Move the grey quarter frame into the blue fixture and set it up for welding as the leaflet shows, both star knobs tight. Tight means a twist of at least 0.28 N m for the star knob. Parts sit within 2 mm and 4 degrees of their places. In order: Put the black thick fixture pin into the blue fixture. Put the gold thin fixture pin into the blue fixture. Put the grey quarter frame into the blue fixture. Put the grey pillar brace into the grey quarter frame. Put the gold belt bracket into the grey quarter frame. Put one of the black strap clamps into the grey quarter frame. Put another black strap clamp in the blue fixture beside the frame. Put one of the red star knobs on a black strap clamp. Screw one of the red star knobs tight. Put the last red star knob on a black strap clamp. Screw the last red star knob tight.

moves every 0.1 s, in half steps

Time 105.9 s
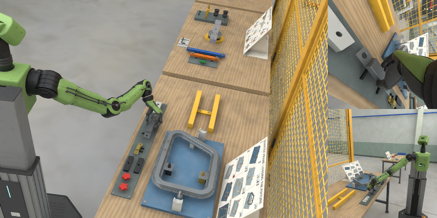C540 R518844634480584450597508476030t516524624i523571625m507568625r490540561e463794602

R509414499494466483500t500514497i500493499m499493498r500501497
R495410503493458481500t500515496i500492498m499492497
R473420517491452486500t500517496i499491498m499491497r500501498
R450436534491446496500t501517496r500501498
R434458553493446507500
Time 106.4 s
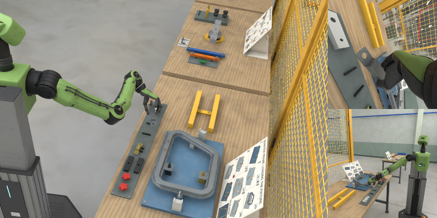C540 R515823637513581443599495516030t515524624i524570625m506568625r490542557e468792589

R424478574495448518500r500501499
R418492587497450525500
R415496594497450525500
R411498592497450525500
R406496588496450524500
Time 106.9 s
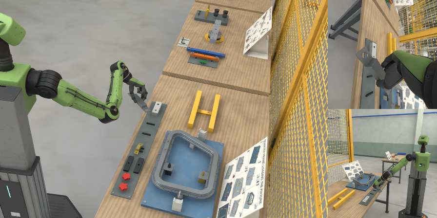C540 R497820657522583448582512555030t515524624i523570625m506568625r490543556e459800600

R406494583497450521500
R409492576496450519500
R421492562495458515500
R442494543499470510500
R467494526500482504500
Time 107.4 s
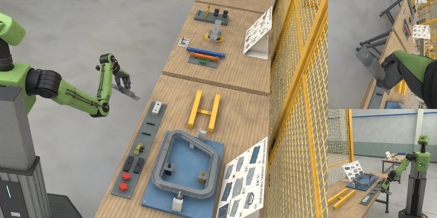C540 R474819677529585456548527584030t515524624i523570625m506568625r490543556e446805613

R484496512499492503500
hold
hold
hold
hold
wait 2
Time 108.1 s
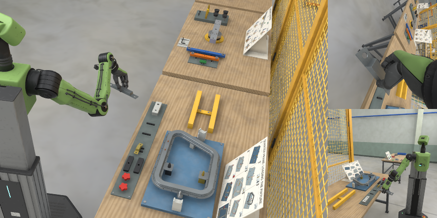C540 R472819678530585457544528585030t515524624i523570625m506568625r490543556e445805615

B498500499
B491500496
B482500491
B472500486
B462501481
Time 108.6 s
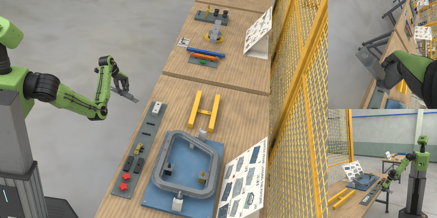C540 R474819667529585456546528584030t515525624i523570625m506568625r490543556e445805606

B454501477
B447501475
Rt500517496m500491497 B441502473
R498498497 B436502470
B432502469
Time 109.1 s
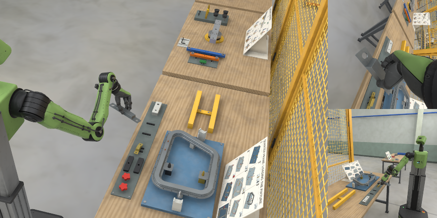C540 R479819629525585454554528579030t515525624i523570625m506568625r490543556e445805569

B430502469
B429502468
B430502468
B432502469
B436502471
